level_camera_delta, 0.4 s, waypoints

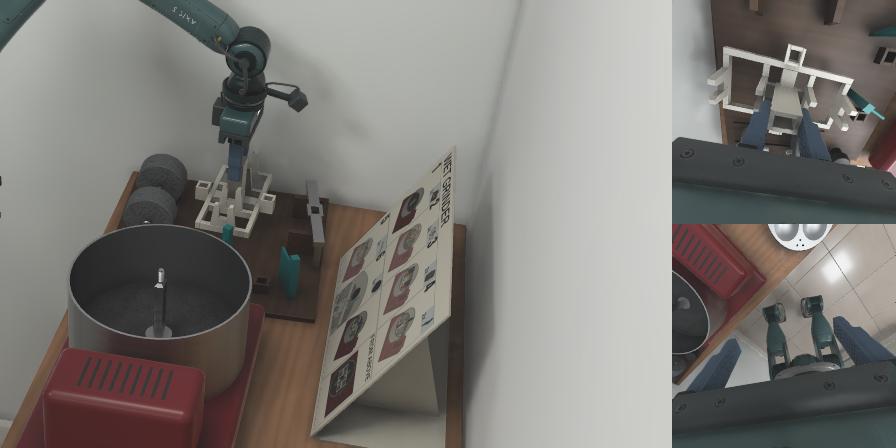R -320 738 905, -1 100 -1, -59 -1 -81, 110. L -39 979 1497, -1 100 1, -17 0 -99, 31. Base. Camera 1907, 7 58 81, 99 -12 0

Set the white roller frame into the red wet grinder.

R500500500 L499349490500499500493 B500500500
